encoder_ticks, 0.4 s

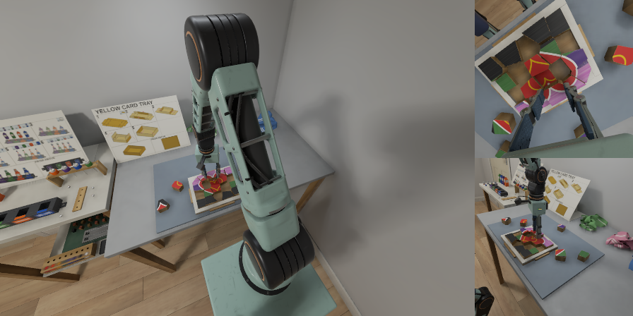R joints -3 33 1 117 0 28 25, 463 34 60, 2 1 -100, 34 94 2, 48. Torso joints 371. Base. Camera -9 103 705, 60 -27 -75, -41 -91 0
2014,2428,2064,3380,2043,2372,2329,48,371,0,0,2048

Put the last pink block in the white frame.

2014,2430,2064,3380,2043,2370,2329,63,371,0,0,2048
